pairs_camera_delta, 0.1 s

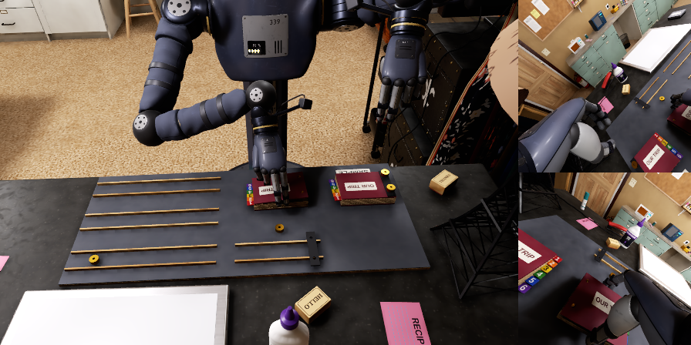R 52 34 977, 13 75 64, 6 64 -76, 90, tips 15 -6 125, 23 99 126, 6 98 126, -10 43 56, -22 42 51. L 247 -123 778, 4 74 68, 23 -66 71, 26, tips 15 -26 124, 24 -67 125, 7 -67 125, -10 -41 66, -21 -39 60. Base. Camera 1491, -4 -74 -68

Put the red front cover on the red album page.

R: position x=+2 y=-13 z=-22 rotation rx=-0.1 ry=-0.1 rz=+0.0 grip=+1 thumb thumb_x=+0 thumb_y=+0 thumb_z=+0 index index_x=+0 index_y=+1 index_z=+0 middle middle_x=+0 middle_y=+0 middle_z=+0 ring ring_x=+0 ring_y=+0 ring_z=+0 little little_x=+0 little_y=+0 little_z=+0 | L: position x=+0 y=+0 z=+0 grip=+1 thumb thumb_x=+0 thumb_y=+0 thumb_z=+0 index index_x=+0 index_y=+0 index_z=+0 middle middle_x=+0 middle_y=+0 middle_z=+0 ring ring_x=+0 ring_y=+0 ring_z=+0 little little_x=+0 little_y=+0 little_z=+0 | base forward=+0 left=+0 turn_left=+0.0
